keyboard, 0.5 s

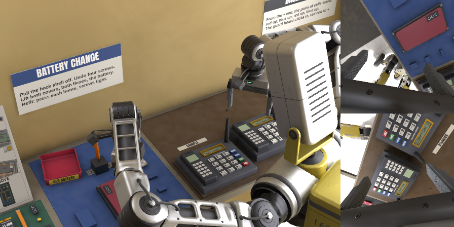R 227 1039 1406, -1 100 0, -93 -1 35, 110. L -128 1049 1116, 0 100 0, 23 0 97, 110. Base. Camera 1235, -1 60 80, 100 1 0

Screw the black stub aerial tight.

R> d87 r18 s50 q27
